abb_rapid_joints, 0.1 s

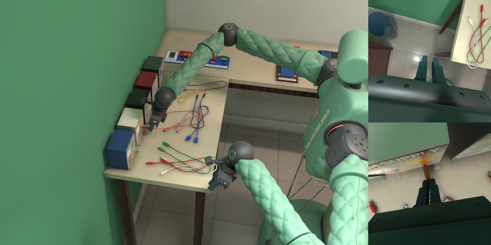R joints 95 28 -104 93 -105 70 -109, 887 -43 43, 33 -1 -94, -3 -100 0, 4. L joints 113 84 -102 141 -101 81 -123, 555 377 200, 43 -1 -90, -2 -100 0, 12. Torso joints 564. Base. Camera 519 1299 1366, 11 -72 -68, -99 -16 1
T_ROB_R: MoveAbsJ [95.0,28.2,-104.2,93.1,-105.3,70.3,-109.3], vmax, fine, tool0;
T_ROB_R: g_MoveTo 4.2;
T_ROB_L: MoveAbsJ [113.3,83.8,-102.3,141.2,-101.4,80.7,-122.8], vmax, fine, tool0;
T_ROB_L: g_MoveTo 11.8;
Set_torso [563.9];
Set_base [0.0,0.0,0.0];

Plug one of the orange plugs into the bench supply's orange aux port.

T_ROB_R: MoveAbsJ [94.8,27.8,-104.1,91.6,-105.5,69.7,-110.2], vmax, fine, tool0;
T_ROB_R: g_MoveTo 0.0;
T_ROB_L: MoveAbsJ [113.2,83.7,-102.3,141.0,-101.4,80.6,-122.8], vmax, fine, tool0;
Set_base [0.1,0.0,0.0];
